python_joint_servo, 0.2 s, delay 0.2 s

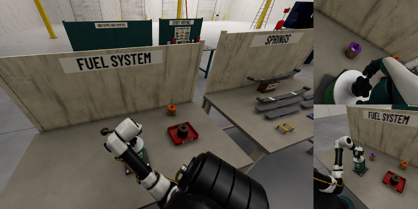R joints 7 8 121 -21 -102 40, 404 -336 250, 0 -1 -100, 66 -75 0, 56, tips 11 11 124, 24 82 125, 7 83 125, -10 41 59, -22 40 54. Torso joints 448. Base. Camera 43 -73 806, 48 -64 -60, -80 -60 0
arm.servo_j([0.126, 0.134, 2.108, -0.360, -1.777, 0.707])
arm.gripper.move(0.056)
arm.move_thumb(0.011, 0.011, 0.124)
arm.move_index(0.024, 0.082, 0.125)
arm.move_middle(0.007, 0.083, 0.125)
arm.move_ring(-0.010, 0.041, 0.059)
arm.move_little(-0.022, 0.040, 0.054)
torso.move(0.448)
base.move(0.000, 0.000, 0.000)

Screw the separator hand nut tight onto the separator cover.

arm.servo_j([0.135, 0.167, 2.148, -0.298, -1.803, 0.660])
arm.gripper.move(0.096)
arm.move_thumb(0.015, -0.009, 0.124)
arm.move_index(0.024, 0.105, 0.124)
arm.move_middle(0.007, 0.107, 0.125)
arm.move_ring(-0.010, 0.040, 0.065)
arm.move_little(-0.021, 0.039, 0.058)
